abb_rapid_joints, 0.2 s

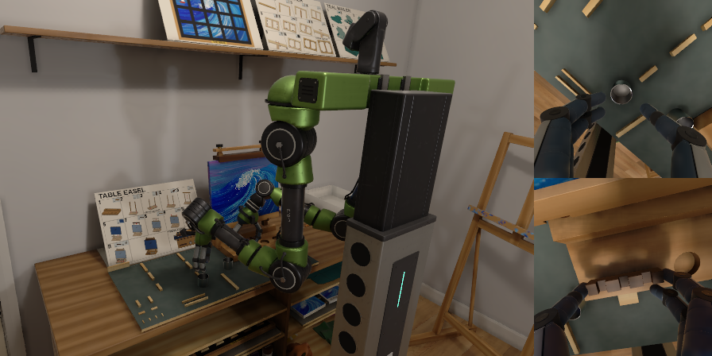R joints -29 10 99 30 -81 126, 489 61 81, 8 0 -100, -10 -99 -1, 88, tips 0 -54 145, 12 58 146, -12 45 147. L joints 27 -11 125 39 -98 117, 393 304 97, 0 0 -100, 68 -73 0, 46, tips 0 32 146, 12 -31 147, -12 -31 147. Torso joints 610. Base. Camera -618 842 773, 75 -59 -29, -60 -79 6
T_ROB_R: MoveAbsJ [-29.1,9.6,99.3,29.9,-81.0,126.0], vmax, fine, tool0;
T_ROB_R: g_MoveTo 88.4;
T_ROB_R: Set_thumb [0.0,-54.3,145.4];
T_ROB_R: Set_index [11.5,57.8,145.9];
T_ROB_R: Set_middle [-11.5,44.6,147.2];
T_ROB_L: MoveAbsJ [27.0,-10.9,124.9,38.5,-98.2,117.2], vmax, fine, tool0;
T_ROB_L: g_MoveTo 46.5;
T_ROB_L: Set_thumb [0.0,32.2,145.6];
T_ROB_L: Set_index [11.5,-31.4,146.5];
T_ROB_L: Set_middle [-11.5,-31.4,146.5];
Set_torso [609.8];
Set_base [0.0,0.0,0.0];

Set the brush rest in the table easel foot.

T_ROB_R: MoveAbsJ [-29.5,10.1,98.4,29.5,-81.2,126.5], vmax, fine, tool0;
T_ROB_R: g_MoveTo 74.8;
T_ROB_R: Set_thumb [0.0,-46.8,145.9];
T_ROB_R: Set_index [11.5,43.3,146.9];
T_ROB_R: Set_middle [-11.5,45.1,147.2];
T_ROB_L: g_MoveTo 47.1;
T_ROB_L: Set_thumb [0.0,31.5,145.6];
T_ROB_L: Set_index [11.5,-31.9,146.5];
T_ROB_L: Set_middle [-11.5,-31.9,146.5];
Set_base [0.1,0.0,0.0];
